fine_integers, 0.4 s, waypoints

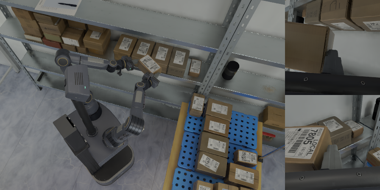R 546 -65 1254, 92 19 -34, 18 -98 -6, 0. L 513 112 1255, 93 -17 -34, 16 99 -7, 0. Base. Camera -146 -667 2583, 33 36 -87, 76 -64 2
54641,-6486,125354,-24442,-1666,-17101,0,51301,11197,125489,1039,19164,-1703,0,0,0,0

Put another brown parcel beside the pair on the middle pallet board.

54319,-5555,125481,-24233,-1954,-16982,33,51317,10389,125597,1233,19121,-1895,27,662,-981,-314
